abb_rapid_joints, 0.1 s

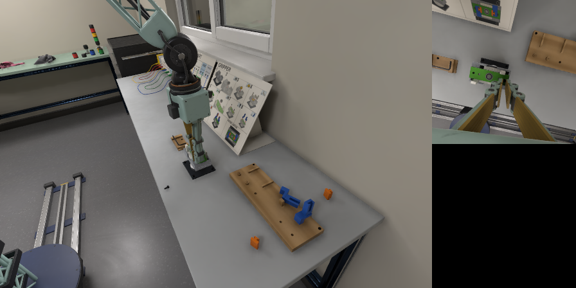R joints 14 54 91 -1 35 -20, 865 -214 96, 0 -1 -100, 11 -99 1, 8. Torso joints 167. Base. Camera 695 -781 557, 32 75 -58, 89 -45 -8
MoveAbsJ [14.2,54.0,90.6,-0.9,35.3,-19.7], vmax, fine, tool0;
g_MoveTo 8.5;
Set_torso [167.4];
Set_base [0.0,0.0,0.0];

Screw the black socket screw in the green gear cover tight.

MoveAbsJ [14.1,54.0,90.5,-0.1,35.4,0.2], vmax, fine, tool0;
g_MoveTo 0.0;
